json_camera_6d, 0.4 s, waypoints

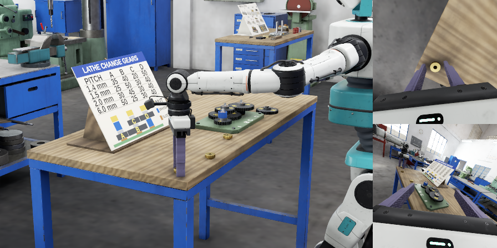R 420 -201 2303, -90 18 -40, -44 -44 78, 128. L -21 130 1684, 0 96 26, -14 -26 95, 56. Base. Camera 1441, 0 -97 -26
{"right": {"position": [0.420, -0.201, 2.303], "rotation": [0.039, -0.880, -0.474, -0.438, -0.441, 0.783], "gripper": 0.128}, "left": {"position": [-0.021, 0.130, 1.684], "rotation": [-0.990, 0.037, -0.139, -0.144, -0.260, 0.955], "gripper": 0.056}, "base": [0.000, 0.000, 0.000]}

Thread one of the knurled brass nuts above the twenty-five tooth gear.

{"right": {"position": [0.420, -0.201, 2.303], "rotation": [0.040, -0.880, -0.474, -0.438, -0.441, 0.783], "gripper": 0.128}, "left": {"position": [-0.021, 0.130, 1.684], "rotation": [-0.988, 0.038, -0.148, -0.152, -0.261, 0.953], "gripper": 0.016}, "base": [0.000, 0.000, 0.000]}
